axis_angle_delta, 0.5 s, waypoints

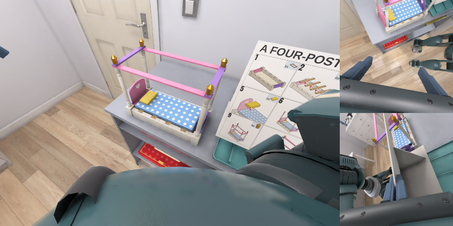R 144 -514 329, 36 67 -65, 48 -73 -49, 3. L 487 179 353, -3 -44 -90, -100 7 0, 110. Base. Head -27 49. Camera 99 -35 493, 58 -29 -76, -45 -89 0

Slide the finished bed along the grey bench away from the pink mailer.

right position: 1.5 -1.1 0.0; rotation: 0.06 0.07 1.00 4.5; gripper: 0.0
left position: 0.0 0.0 0.0
base: 2.4 2.0 -4.0
head: 0.1 0.0
